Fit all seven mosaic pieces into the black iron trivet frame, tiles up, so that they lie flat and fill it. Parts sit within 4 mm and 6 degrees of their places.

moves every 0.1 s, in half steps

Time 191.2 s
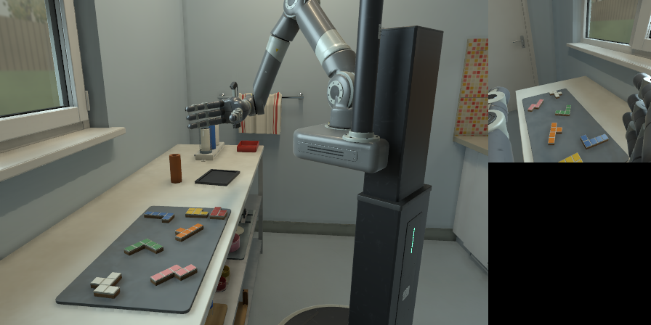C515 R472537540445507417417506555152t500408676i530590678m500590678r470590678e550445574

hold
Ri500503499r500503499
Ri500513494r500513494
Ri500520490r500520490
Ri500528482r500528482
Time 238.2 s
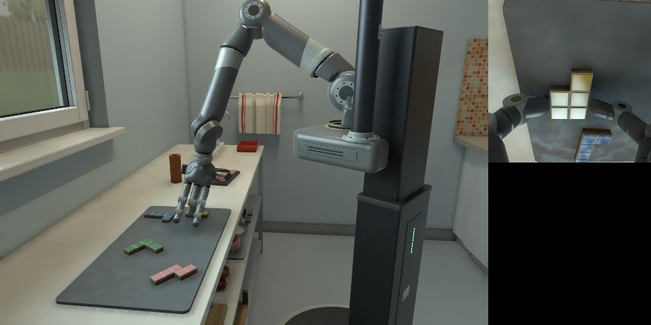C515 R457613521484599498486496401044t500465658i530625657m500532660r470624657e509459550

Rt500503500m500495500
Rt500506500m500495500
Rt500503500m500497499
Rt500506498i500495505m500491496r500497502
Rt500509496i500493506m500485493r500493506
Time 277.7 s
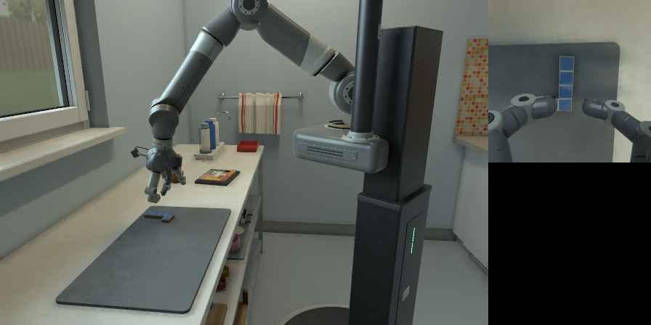C515 R429601517486599508522495598029t500473658i530624657m500525660r470625657e503456521

R501544498e479526493
R500526500e489516497
R501512502e496506499
Re498500501
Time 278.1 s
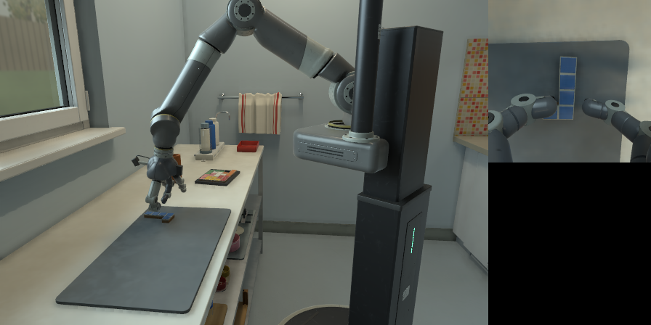C515 R429606517486599508521495598029t500473658i530624657m500525660r470625657e500461520

hold
hold
R502514499502500499500
R501528498
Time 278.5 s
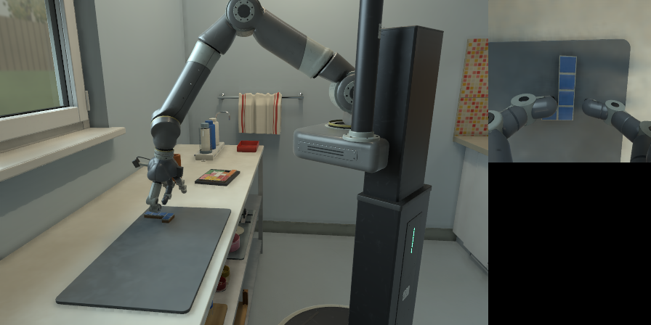C515 R429608517486599509521494598029t500473658i530624657m500525660r470625657e499461519

R499530498
R501524502
R502518501
R500510500
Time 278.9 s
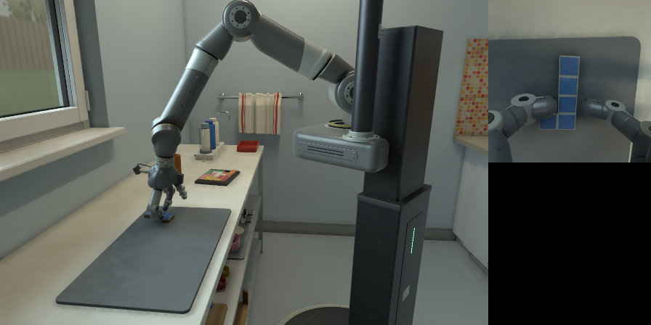C515 R429613517486599509521494598029t500473658i530624657m500525660r470625657e497465518

hold
hold
Rt500505500m500496500
Rm500495500
Rt500505500
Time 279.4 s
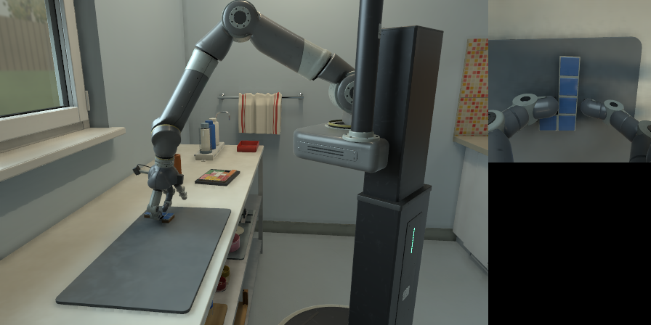C515 R429613517486599509521494598024t500475658i530624657m500523660r470625657e497465518

Rt500504500m500495500
Rm500495500
Rt500503500m500495500
Rt500500499m500499500
Rt500502498i500499501m500495497r500498502
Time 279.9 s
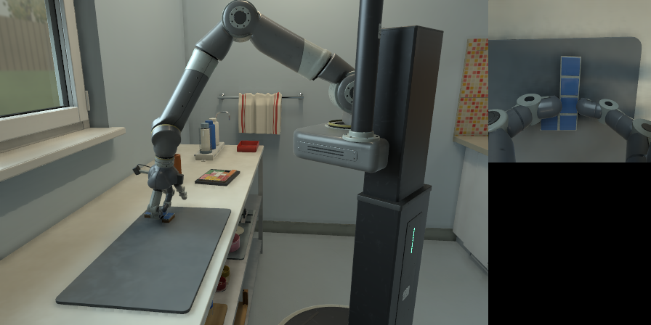C515 R429613517486599509521494598017t500478659i530624657m500518661r470625657e497465518

Rt500505496i500495504m500490494r500493506
Rt500508495i500491507m500486492
R500498500i500492507r500492506
R500492500t500509495i500492506m500485492r500492506
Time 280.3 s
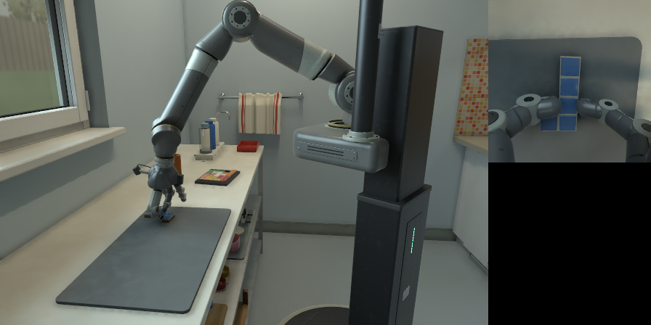C515 R429613517486599509521494598016t500478658i530617663m500518660r470618663e497465518

R500482500i500492506r500492506
R500470500i500492505r500492505
R500462500i500492505r500492505
R502474501i500492505r500492505
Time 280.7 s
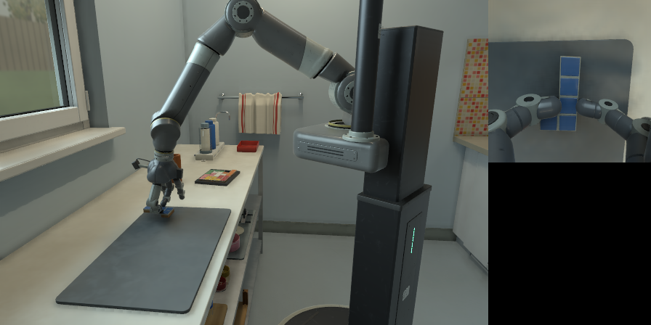C515 R429607517486599509521494598016t500478658i530608670m500518660r470608669e499461518

Ri500492504r500492505
Ri500494503r500492505
hold
R501496502i500495502r500496502
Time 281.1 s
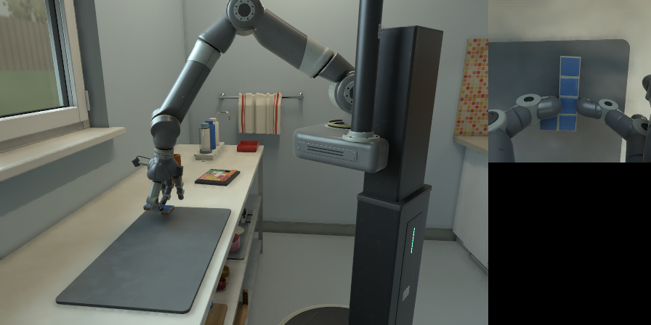C515 R429606517486599509521494598016t500478658i530600674m500518660r470599675e500461519

R505480511499500504500
R510466526496500509500
R523464558496500516500
R532472584496500522500i500498501r500499500
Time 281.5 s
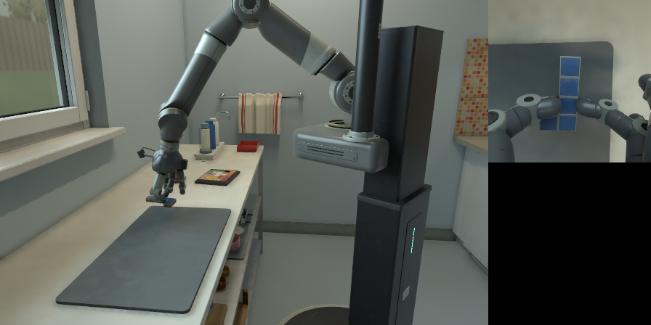C515 R431601524479597507522497598016t500478658i530596676m500518660r470597676e505454523

R536480598497500520500
R537484600502502514500
R537490600504502507500r500498500
R536492598505502505500
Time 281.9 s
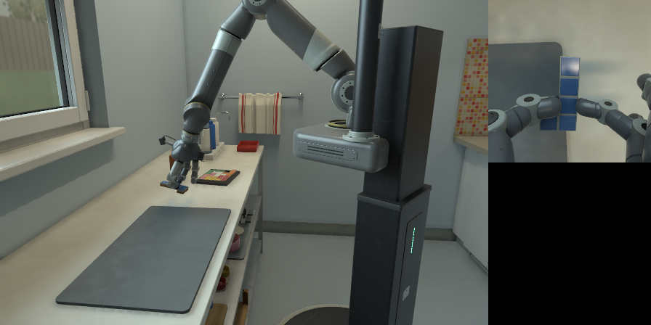C515 R439597546468594508522500598016t500478658i530594676m500518660r470596676e513448534

R535494600507504502500
R535494600508504498500
R534498598507504496500e526500555
R535498600506504498500e527504557
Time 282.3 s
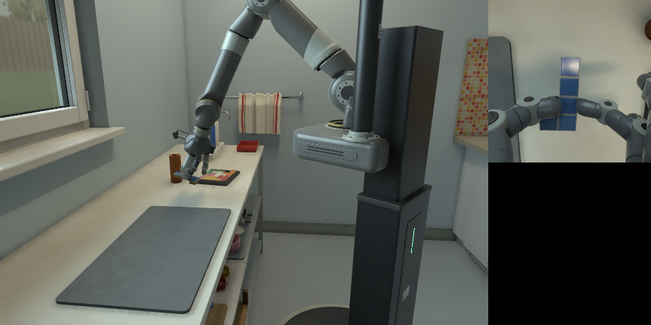C515 R446596568468594514525494597016t500478658i530594676m500518660r470594676e518447544

R535500602506502498500
R534500598508502498500
R534500598507504496500
R534500598505504496500
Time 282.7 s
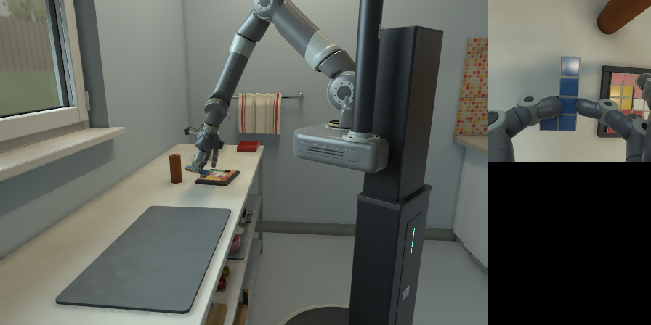C515 R453596591470594519527489596016t500478658i530594676m500518660r470594676e523448556

R537504600506504498500
R534506598506502498500
R532506599505502496500
R535508600503504495500
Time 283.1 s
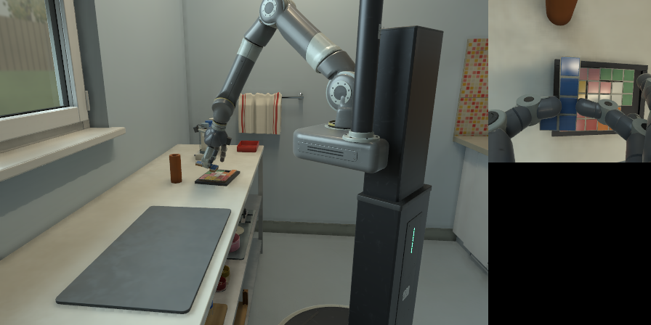C515 R461597613473593523528485595016t500478658i530594676m500518660r470594676e529452568

R535510600500504494500e548534574
R534512598495502491500e554546580
R533516601489502491500e552558581
R529522596485500490500
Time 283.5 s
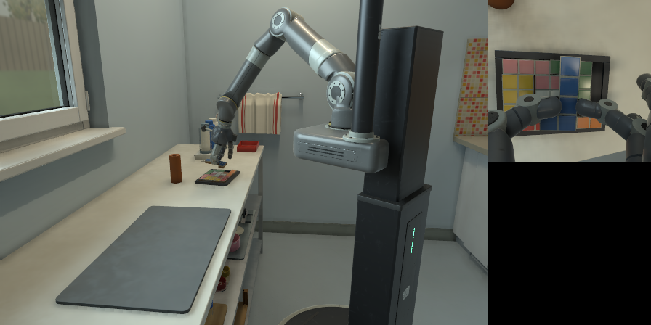C515 R468600636480596520529487595016t500478658i530594676m500518660r470594676e540462585

R524528578481500491500
R517532553481500493500
R508530529491500496500
R503524510498500499500
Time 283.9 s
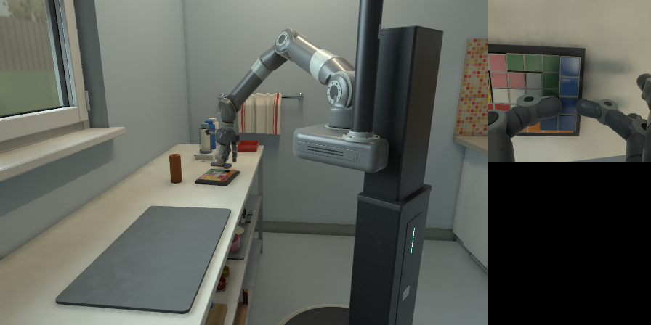C515 R473607649485599508528497596016t500478658i530594676m500518660r470594676e544477596

R500512500
R500504500
hold
hold
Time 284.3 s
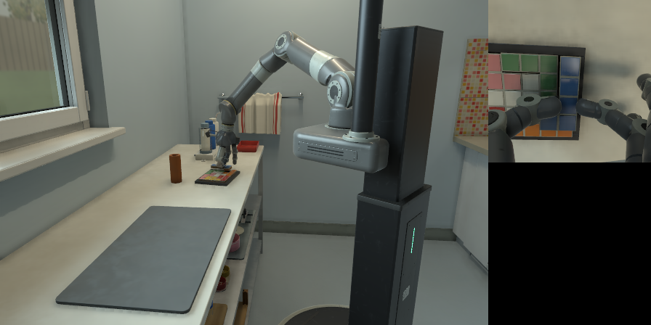C515 R473609649485599508528497596016t500478658i530594676m500518660r470594676e544479597

hold
R500502500
R502506499
R502510499
R499512498
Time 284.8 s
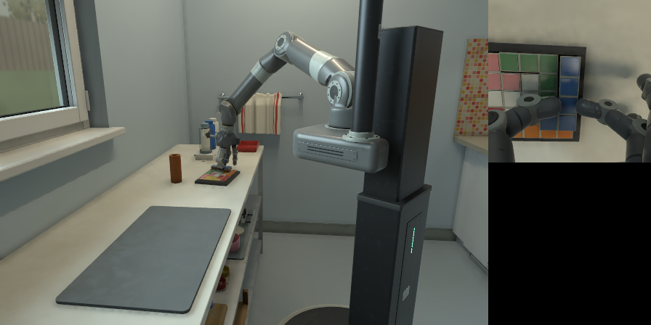C515 R473610649486599508528497596016t500478658i530594676m500518660r470594676e544479597

R499508496501500502500
R501504496
R503506497
R501510498
